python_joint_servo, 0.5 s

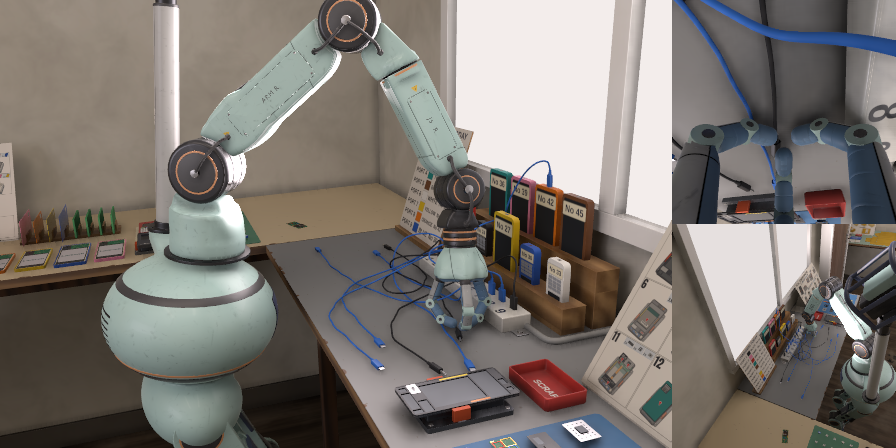R joints 31 37 111 -23 26 41, 358 -297 7, -9 -21 -97, 63 -77 11, 17, tips 0 -16 132, 15 8 133, -14 8 132. Torso joints 298. Base. Camera -208 -1157 515, 34 89 -29, 93 -37 -4
arm.servo_j([0.547, 0.648, 1.943, -0.397, 0.458, 0.709])
arm.gripper.move(0.017)
arm.move_thumb(0.000, -0.016, 0.132)
arm.move_index(0.015, 0.008, 0.133)
arm.move_middle(-0.014, 0.008, 0.132)
torso.move(0.298)
base.move(0.000, 0.000, 0.000)

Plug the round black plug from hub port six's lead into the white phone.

arm.servo_j([0.546, 0.669, 1.934, -0.407, 0.447, 0.720])
arm.move_index(0.015, 0.009, 0.132)
arm.move_middle(-0.014, 0.008, 0.133)
